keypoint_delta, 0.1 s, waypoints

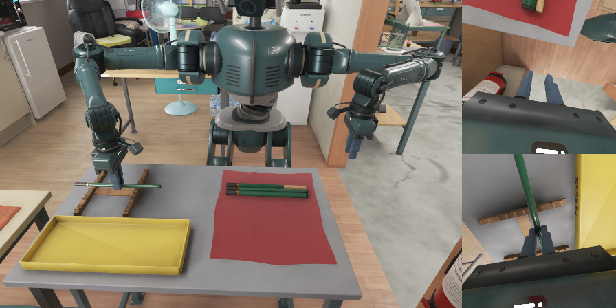R -322 526 651, -1 100 0, -4 0 -100, 11. L 356 460 721, 0 100 1, 7 -1 100, 26. Base. Camera 595, 0 55 84, 100 0 0

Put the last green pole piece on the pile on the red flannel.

R537495508499501496500501505 L500501500501499499501499499 B500500500
